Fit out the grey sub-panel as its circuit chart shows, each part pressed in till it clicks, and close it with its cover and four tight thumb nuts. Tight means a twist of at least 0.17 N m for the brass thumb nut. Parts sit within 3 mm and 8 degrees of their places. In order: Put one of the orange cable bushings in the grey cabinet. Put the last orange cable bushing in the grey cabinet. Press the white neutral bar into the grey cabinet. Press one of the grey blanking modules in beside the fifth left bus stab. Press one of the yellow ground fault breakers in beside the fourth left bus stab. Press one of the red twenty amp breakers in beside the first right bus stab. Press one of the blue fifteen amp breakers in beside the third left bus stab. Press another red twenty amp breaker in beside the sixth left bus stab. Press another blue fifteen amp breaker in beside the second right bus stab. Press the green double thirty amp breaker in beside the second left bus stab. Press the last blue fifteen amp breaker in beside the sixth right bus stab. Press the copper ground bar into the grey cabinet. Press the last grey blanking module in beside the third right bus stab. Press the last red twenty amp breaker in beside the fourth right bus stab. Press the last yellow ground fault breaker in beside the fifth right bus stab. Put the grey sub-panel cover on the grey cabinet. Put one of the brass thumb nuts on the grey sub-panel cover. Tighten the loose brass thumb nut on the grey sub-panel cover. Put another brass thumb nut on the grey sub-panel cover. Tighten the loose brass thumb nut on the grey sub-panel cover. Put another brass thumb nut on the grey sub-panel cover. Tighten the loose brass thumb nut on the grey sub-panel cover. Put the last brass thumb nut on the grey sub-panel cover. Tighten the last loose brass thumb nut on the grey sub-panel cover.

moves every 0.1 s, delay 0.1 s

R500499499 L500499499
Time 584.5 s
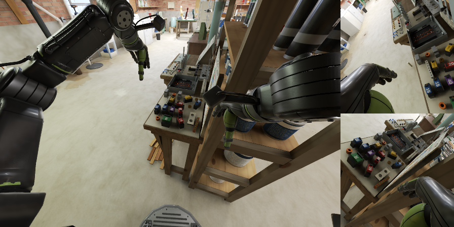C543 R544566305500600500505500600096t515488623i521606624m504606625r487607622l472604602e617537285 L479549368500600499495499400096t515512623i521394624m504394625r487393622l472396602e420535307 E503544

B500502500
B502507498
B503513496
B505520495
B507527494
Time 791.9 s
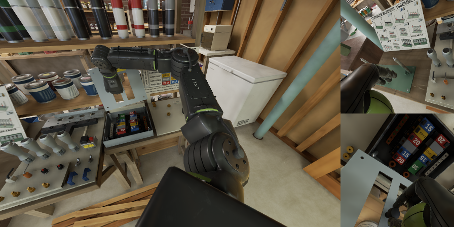C540 R437570394470542586511591459006t514533624i516563626m506545563r490542556l478542551e518528353 L370551264501600500588499452096t515512623i521394624m504394625r487393622l472396602e398537184 E439540

R505501482480500493500
R505504483480500493500
R505506484480500493500t506530486
R505509485481500493500
R505512485481500494500
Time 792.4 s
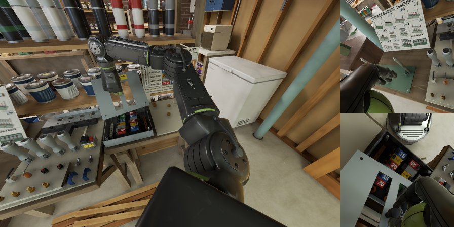C540 R440574384480578560522563425006t514533624i516562626m507545563r490543556l478542551e510530351 L370551265501600500588499452096t515512623i521394624m504394625r487393622l472396602e399537184 E439540

R505514486480500494500
R505516486480500493500
R505518487480500493500
R505521487480500493500
R504522488482500494500
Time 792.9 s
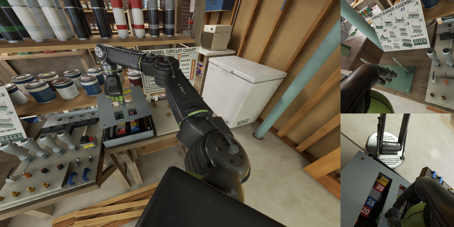C540 R442584377490595529527531409006t515533624i516562626m506545563r490543556l478542551e502536351 L370551264501600500588499452096t515512623i521394624m504394625r487393622l472396602e399537184 E439540

R504521489484500495500
R504518490487500496500
R503513492491500497500
R502505495496500498500
hold
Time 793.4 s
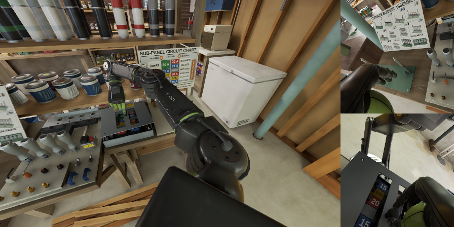C540 R445596371499600501528501404006t515532624i516562626m506545563r490543556l478542551e492545347 L370551264501600500588499452096t515512623i521394624m504394625r487393622l472396602e399537184 E439540

R501497498500500500500
hold
hold
Rt506531487
hold
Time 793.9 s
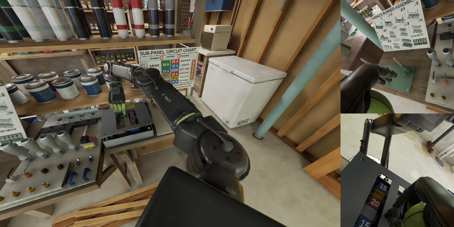C540 R445597371500600500528500404006t515532624i516562626m506545563r490543556l478542551e490544346 L370550264501600500588499452096t515512623i521394624m504394625r487393622l472396602e399537184 E439540

hold
R502497496
hold
hold
hold
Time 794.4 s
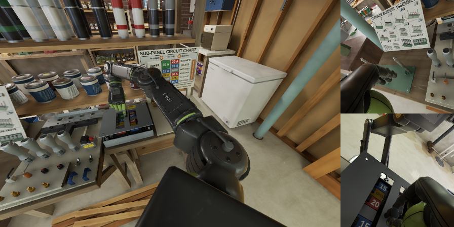C540 R445597371500600500528500404006t517532624i516562626m506545563r490543556l478542551e491544347 L370551264501600500588499452096t515512623i521394624m504394625r487393622l472396602e399537184 E439540

R501500499503502501500
R501503500505502503500
R501501500504501503500
R501498499
hold
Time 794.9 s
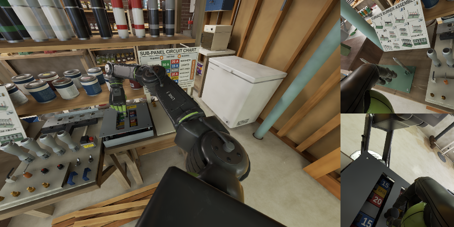C540 R445599372497600505526506404006t517532624i516562626m507545563r490543556l478542551e495542349 L370550264501600500588499452096t515512623i521394624m504394625r487393622l472396602e398537184 E439540

hold
R501501497500499500500
R502504497501498501500
R502503497
hold
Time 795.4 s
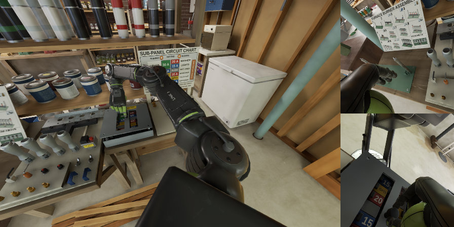C540 R445600372497600505527506404006t517532624i516562626m507545563r490543556l478542551e496543349 L370551264501600500588499452096t515512623i521394624m504394625r487393622l472396602e399537184 E439540

Rt503531486i506468485
hold
hold
hold
R501496499
